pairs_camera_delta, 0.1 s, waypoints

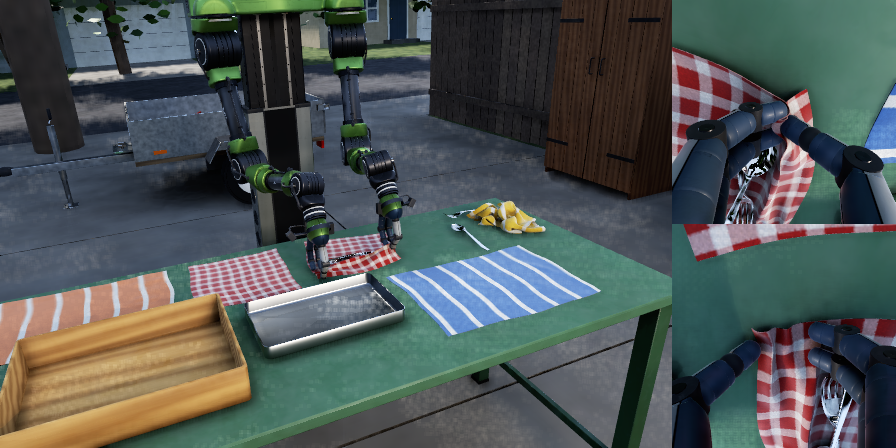R -44 125 1405, 5 92 40, -34 -36 87, 38, tips 0 -28 145, 12 28 146, -12 27 146. L 162 59 1473, 7 94 34, 38 29 -88, 0, tips 0 5 143, 12 -6 145, -12 -7 145. Base. Camera 673, -5 -92 -39

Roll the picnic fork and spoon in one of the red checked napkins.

R: position x=+0 y=+3 z=+2 grip=-1 thumb thumb_x=+0 thumb_y=+0 thumb_z=+1 index index_x=+0 index_y=-2 index_z=+1 middle middle_x=+0 middle_y=+0 middle_z=+0 | L: position x=+1 y=+1 z=-1 thumb thumb_x=+0 thumb_y=-9 thumb_z=-5 index index_x=+0 index_y=+7 index_z=-3 middle middle_x=+0 middle_y=+7 middle_z=-3 | base forward=+0 left=+0 turn_left=+0.0
